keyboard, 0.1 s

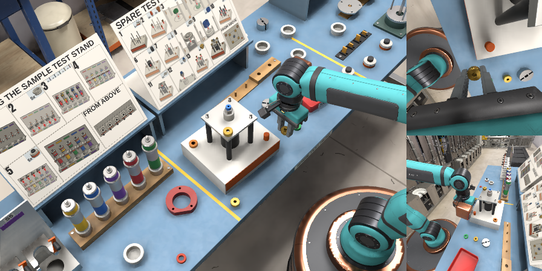R 167 1099 826, -1 100 0, -67 0 75, 24. Camera 1216, -6 80 60, 100 7 0

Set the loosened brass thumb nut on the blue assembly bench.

> d4 f18 e10 x24
